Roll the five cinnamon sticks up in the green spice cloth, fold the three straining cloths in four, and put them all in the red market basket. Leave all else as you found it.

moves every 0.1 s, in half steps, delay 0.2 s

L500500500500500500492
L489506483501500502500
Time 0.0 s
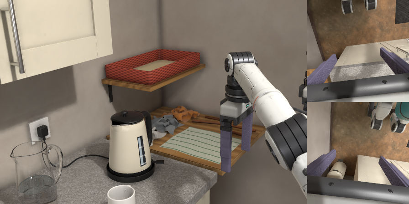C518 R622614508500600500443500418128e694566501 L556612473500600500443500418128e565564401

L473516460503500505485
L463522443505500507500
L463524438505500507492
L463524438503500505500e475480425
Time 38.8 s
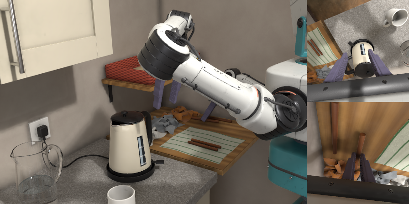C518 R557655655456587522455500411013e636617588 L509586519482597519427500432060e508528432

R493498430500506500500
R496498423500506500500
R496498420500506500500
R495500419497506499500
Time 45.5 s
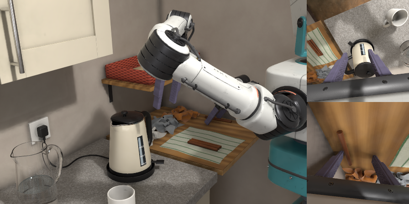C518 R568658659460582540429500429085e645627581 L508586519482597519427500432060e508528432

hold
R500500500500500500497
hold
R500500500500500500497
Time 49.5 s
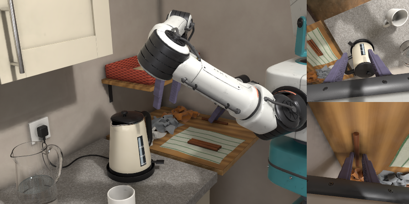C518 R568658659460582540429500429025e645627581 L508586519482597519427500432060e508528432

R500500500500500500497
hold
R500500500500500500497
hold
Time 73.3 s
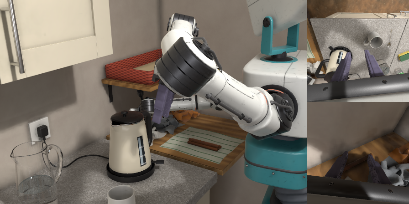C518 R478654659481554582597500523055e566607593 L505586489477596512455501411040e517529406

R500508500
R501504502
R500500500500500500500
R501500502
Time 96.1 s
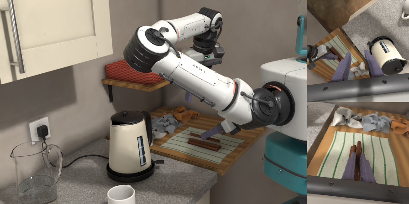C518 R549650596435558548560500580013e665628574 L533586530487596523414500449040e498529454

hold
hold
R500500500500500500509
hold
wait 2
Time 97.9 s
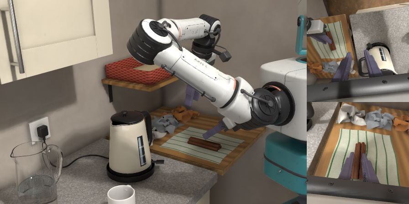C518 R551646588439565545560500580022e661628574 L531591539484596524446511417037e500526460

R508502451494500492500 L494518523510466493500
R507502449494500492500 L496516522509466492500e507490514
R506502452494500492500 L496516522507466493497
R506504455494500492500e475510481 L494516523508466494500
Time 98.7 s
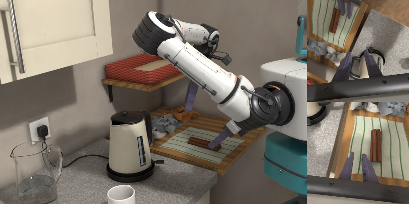C518 R555647567447575539560500580022e651631568 L529599549480594526497526403034e503522469

R499520491498500497500 L494518523509466492500
R499524491497500495500 L494518523509466492500e510492522
R499526491 L494518523510466493497e510494522
R498524494498500497500 L494518523510466493500e503506525
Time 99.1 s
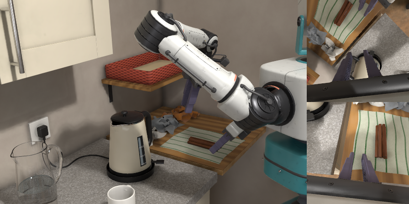C518 R555650563450578538560500580022e649632566 L528603554478594527524532408034e504522474

R501516497 L494518523510466493500e500508524
L493518524510468493500
L494520523510466493500
L494520523510466493500e501510523
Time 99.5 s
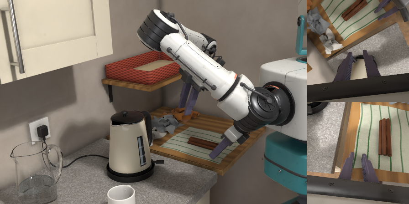C518 R554655562452580536560500580022e649632565 L527607559476593527549536420031e506522479

L494520523512466492500e499512523
L491518523512466492500e501510523
L491522523511468495500e498516526
L491526526511468495497e492528527
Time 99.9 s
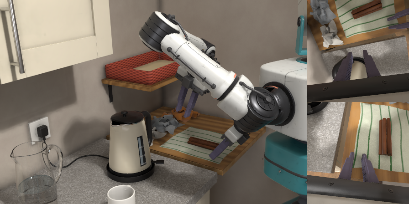C518 R555655562452580536560500580022e649633565 L525611564474593528567538436031e506524485

L489526527513466494500
L489528527513466494500
L491528526513468494500
L491528526513468494500
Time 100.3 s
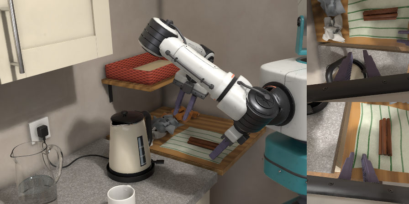C518 R554655562452580536560500580022e649633565 L523617570471591529584538462031e506528491

L489528527513468494500
L489530527513468494500e499524527
L489530527514468493500
L488530528514466493500
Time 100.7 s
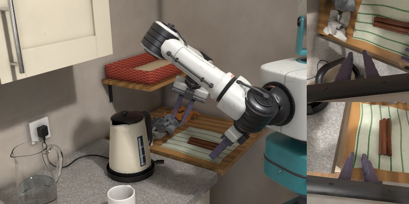C518 R554655562452580536560500580022e649633565 L521623576469590529592536488028e507531497

L489530527513468494500
L491530526513468494500e500532524
L488530525514468493500e492544520
L488532525515468494497e496538519
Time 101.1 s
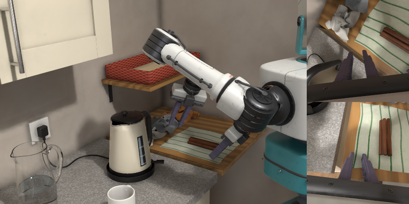C518 R554655562452580536560500580022e649632565 L518630582466589530594531515028e507537503

L487532523515468494500
L490532524514468493500
L489532522514468493500
L489532520515468494500
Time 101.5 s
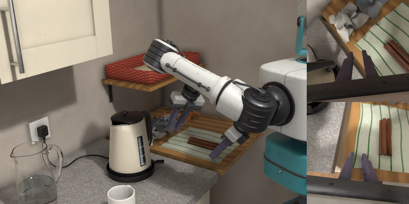C518 R554655562452580536560500580022e649633565 L516636587463588530589524538026e507545508

L489532520515468494500
L490532517515470494500
L490534514513474494500
L491538508510480493500
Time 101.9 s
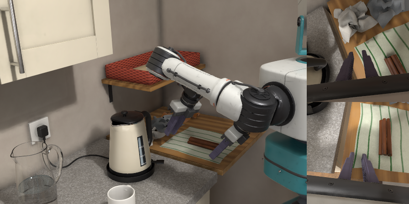C518 R554655562452580536560500580022e649633565 L513644592460586530576513564025e509552513

L490538507510482493500
L491536504510482493500
L495522503
L500508500502496499500
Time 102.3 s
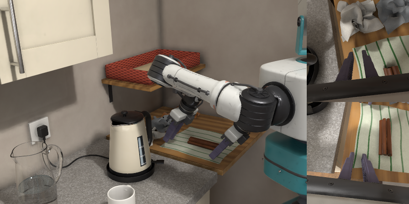C518 R554655562452580536560500580022e649633565 L511652595459586530564503577025e509558515

hold
hold
R500512500 L500510500
R500522500 L500520500e503508505
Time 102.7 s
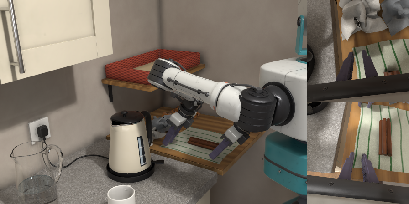C518 R554655562452580536560500580022e649633565 L511655595459586531560500580025e509560516

R500518500 L500520500e503508505
R501510502 L500510500e501504502
R500506500 L500504500e500502500
R500504500 Le500502500
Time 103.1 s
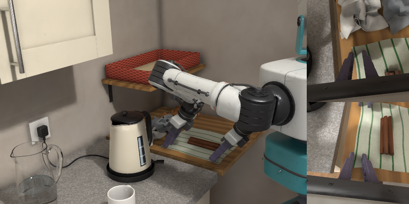C518 R554658562452580536560500580022e651633564 L511658595459586531560500580025e509562517

hold
hold
R500504500499500498497 L500504500500500500497
R500504500499500498496 L500504500500500500496
R500504500500500500508 L500504500499500498508
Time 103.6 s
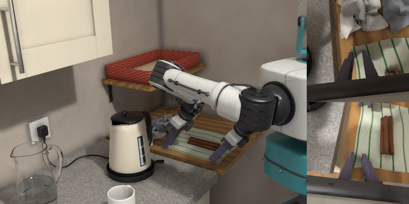C518 R554658562452580536560500580022e651633564 L511658595459586531560500580025e510562517

hold
R500504500499500498497
L499504498500500500497
hold
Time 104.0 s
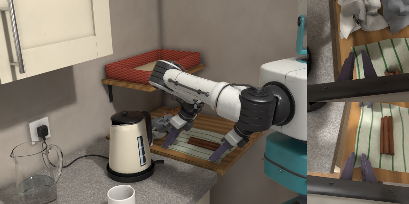C518 R554658562451579536560500580019e651633564 L511658595459586531560500580023e510562517

hold
R501504502500500500497 L499504498500500500496
hold
R500504500499500498497 L499504498499500498497
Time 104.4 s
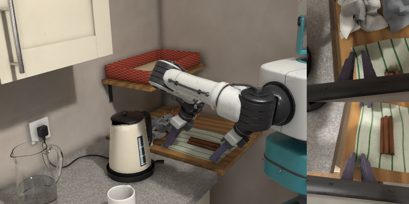C518 R554658562452580536560500580016e651633564 L511658595459586531560500580020e510562517

hold
R500504500500500500497 L500504500500500500497
R500504500500500500500
R503504501499500498497 L500504500499500498497
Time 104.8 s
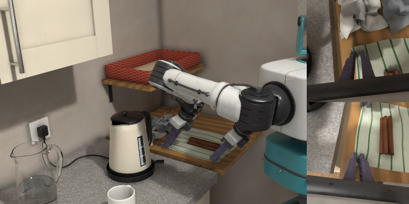C518 R554658562452580536560500580009e651633564 L511658595459586531560500580016e509562517

hold
L499504498500500500497
R500504500
L499504498500500500497
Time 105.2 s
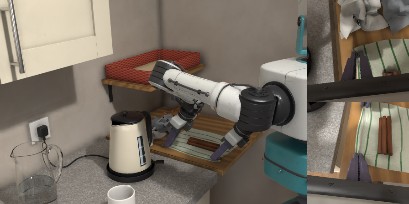C518 R554658562451580536560500580002e651633564 L511658595459586531560500580010e509562517

R500504500500500500508
hold
R502504499499500498500
hold
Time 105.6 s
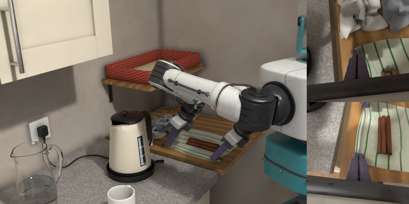C518 R554658562451579536560500580002e651633564 L511658595459585531560500580002e509562517

L498506501499500498508
hold
hold
L499504498
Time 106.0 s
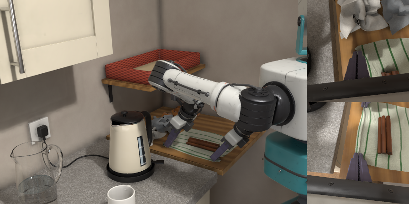C518 R554658562451580536560500580002e651633564 L511658595459586531560500580002e509562517

hold
hold
hold
hold
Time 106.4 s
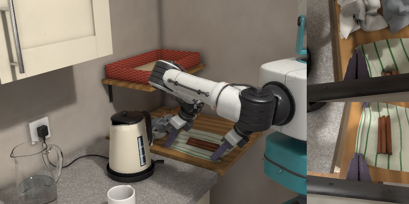C518 R554658562451580536560500580002e651633564 L511658595459586531560499580002e509562516

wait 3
R501486502499500498505 L500488500498500501505
R503468505 L502470503
R507460510500500500500 L504462509
R511462512 L508464512
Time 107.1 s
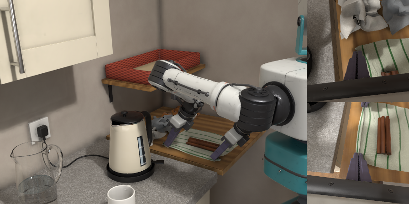C518 R554656562452580536560500580002e650633565 L511656595459586531560500580002e509561516

R514468517e501494509 L511468517
R515472521e506496508 L514474520
R517478525 L516478523
R520480525 L517482525e521490517
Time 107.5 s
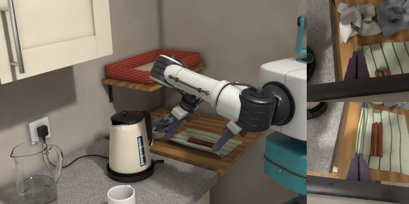C518 R557648565452580536560500580002e649631567 L513649598459586530560500580002e510558517

R522486529 L520486525
R523492530 L521492527
R521498531 L521500527
R520502530 L519502528
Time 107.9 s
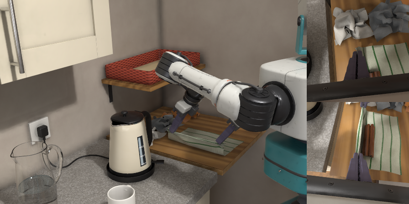C518 R561644570452580536560500580002e653629570 L516645603459586531560500580002e515556520

R521508527 L519508528
R521516527 L520514525
R520520525 L516518523
R517524522 L514522520
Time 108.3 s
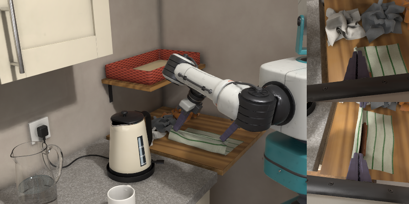C518 R566645578452580536560500580002e660628573 L522646609459586530560501580002e520559525

R512526518 L511526517
R510530515e526510492 L509528513
R507534510 L507530510
R505532507 L505528507
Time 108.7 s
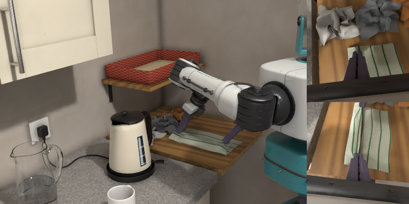C518 R570651582452580536560500580002e668628574 L525651614459586530560500580002e525564529

R504518502 L501518502
R502506499
hold
hold
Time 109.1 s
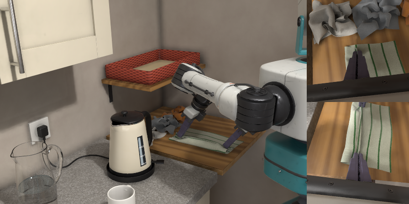C518 R571656583452580536560500580002e672630572 L525656615459586531560500580002e528568530

R503502505500500500514 L503500505500500500514
R507500510500500500522 L507500510500500500522
R510500510 L508500512
R507498510500500500530 L508500512500500500526
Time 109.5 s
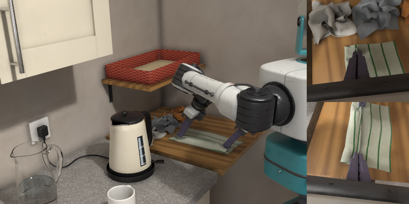C518 R571656584452580536560500580002e672630572 L526656615459586531560500580002e528568530

R507498510 L507500510
R504496509 L506498508
R503486508502500503500 L506486505
R499474506505500507500 L507476503
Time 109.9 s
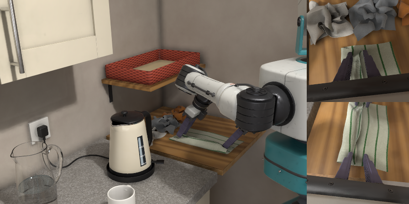C518 R573656586452580536560500580032e674629573 L527656617459586530560500580032e530569532

R496468505505500507500 L508468502
R495468506507500507509 L509464499500500500510
R491474504512500514500 L507462493
R484480501514500520517 L507460488501500502519
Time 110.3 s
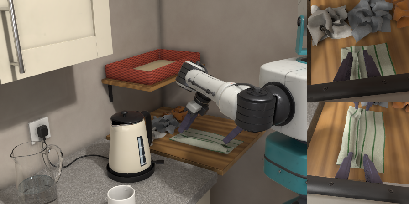C518 R572650588448577538560500580032e675628574 L529651618459586531560500580032e531567532

R480484499516500523500 L509460484
R480484499519500524516 L509458482501500502510
R477486499517500522500e519520470 L508458480501500502500
R476486497516500523508 L508458480501500502510
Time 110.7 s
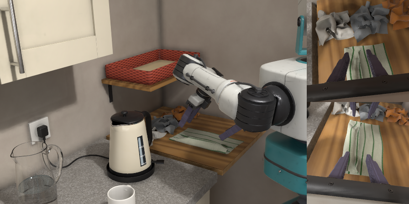C518 R569646588438563546560500580058e679629572 L531642615458585531560500580060e529561530

R474486498516500523500 L509458477501498502500e494462487
R473488499517500522509 L509460477501498502500e495462486
R471490496519500524500 L504474485
R472492495516500523500
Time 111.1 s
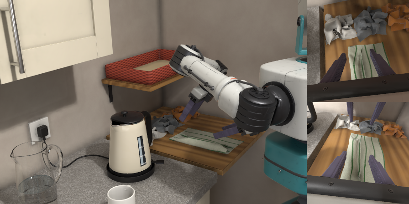C518 R563643588429546553560500580075e682633566 L533632611457584533560500580070e526553527

R483496497509500513500
R494498499
hold
hold
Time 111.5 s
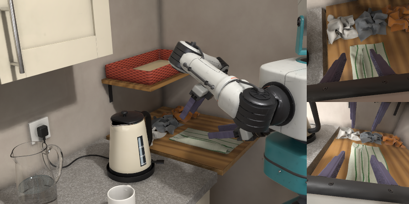C518 R559641587424531557560500580075e682637560 L533630609456584532560500580070e526550526

R492508503509500513496
R485516503517500525500
R486522500521498527500
R487524499520498525496
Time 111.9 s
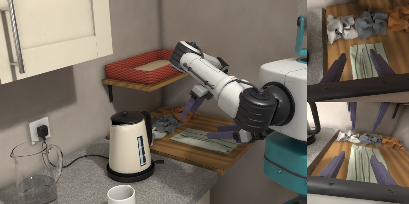C518 R557642587422523559560500580074e683638558 L533630609456584532560500580070e526550526

R491528497512498518500
R496530498507498510495
R498530501505500504500
R498530501505500504500
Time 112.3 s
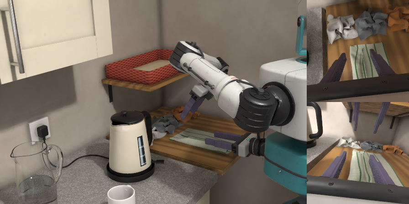C518 R555648587419504559559501581062e684642547 L533630609456584532560500580070e526550526

R500528500
R500524500
R501516502
R501510502
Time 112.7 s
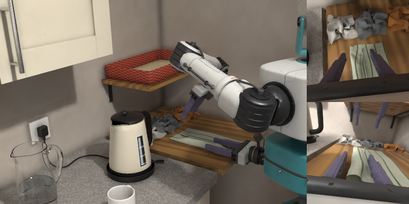C518 R555654587419500559559500581062e684643544 L533630609456584532560500580070e526550526

R500506500
hold
hold
R502500503498500501497
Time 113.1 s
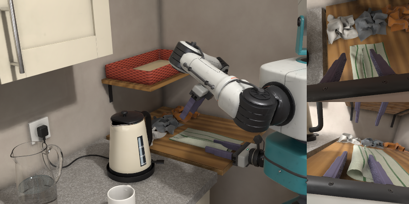C518 R555656587419500559559500581062e683644544 L533630609456584532560500580070e526550526

R505500507
R503500505500500500496
hold
R500500500500500500497
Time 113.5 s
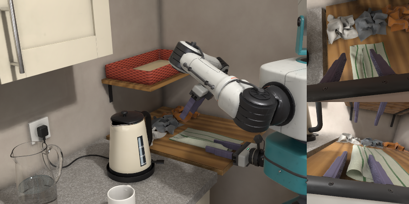C518 R555656588419501559559500581060e684643544 L533630609456584532560500580070e526550526

hold
R500500500500500500497
hold
R500500500500500500497
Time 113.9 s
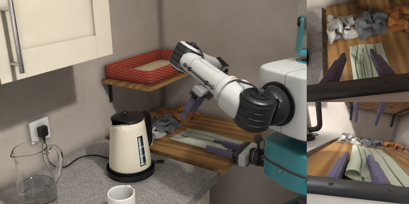C518 R555656588419501559559500581052e684643544 L533630609456584532560500580070e526550526

hold
R500500500500500500497
hold
R500500500498500501497
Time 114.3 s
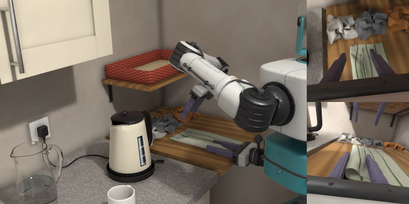C518 R555656588419501559559500581046e684643544 L533630609456584532560500580070e526550526

hold
R500500500500500500497
hold
R500502500500500500497
